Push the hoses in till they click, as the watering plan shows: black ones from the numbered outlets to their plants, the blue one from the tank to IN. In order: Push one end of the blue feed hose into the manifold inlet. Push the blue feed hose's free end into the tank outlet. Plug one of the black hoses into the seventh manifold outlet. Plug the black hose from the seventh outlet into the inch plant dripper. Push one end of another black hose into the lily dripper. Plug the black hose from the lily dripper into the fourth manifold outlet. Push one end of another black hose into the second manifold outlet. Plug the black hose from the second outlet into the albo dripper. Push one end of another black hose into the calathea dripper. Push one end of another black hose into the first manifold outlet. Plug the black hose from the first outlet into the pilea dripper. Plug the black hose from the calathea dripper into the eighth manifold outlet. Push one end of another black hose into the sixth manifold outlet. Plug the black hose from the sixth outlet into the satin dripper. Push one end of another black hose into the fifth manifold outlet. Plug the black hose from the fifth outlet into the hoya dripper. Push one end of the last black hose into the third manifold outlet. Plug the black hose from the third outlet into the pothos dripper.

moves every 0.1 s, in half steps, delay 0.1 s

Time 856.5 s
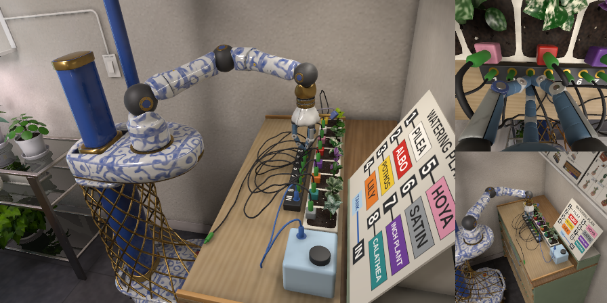C530 R555644495500600500428500431000t500493646i506502648m491504649e492574549

Rt500496500i501502497m502500496
Rt500490500i509506498m495505497
Rt500489501i510507499m493506498
Ri509507500m493506499
Rt500497501i508505500m496503500
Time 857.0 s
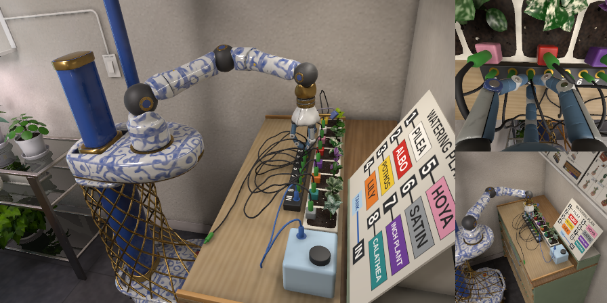C530 R555644496500600500428500431015t500483646i513507646m487508646e492574549

Rm499501500
Rm500499500
Ri502501501
hold
Ri500500501
Ri499499500
Ri498499500
Ri498499500
R500486500t500494499i504503500m495503500
R501462502t500488499i511506500m490506500
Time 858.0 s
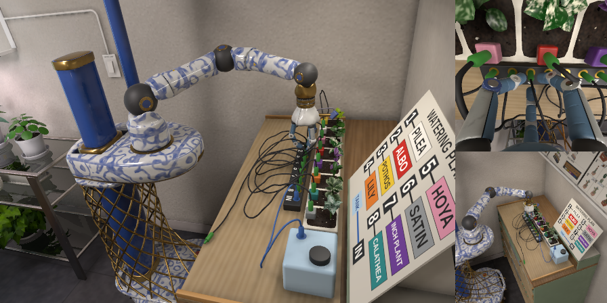C530 R555644496500600500428500431021t500482647i517510647m484509646e492574549

R509440508t500487500i515508500m489507500e498478494
R520424517i514507499e497472490
R521422522t500495500i510505499e498470486
R516428516e498474486
R509448508t500499500i498499501
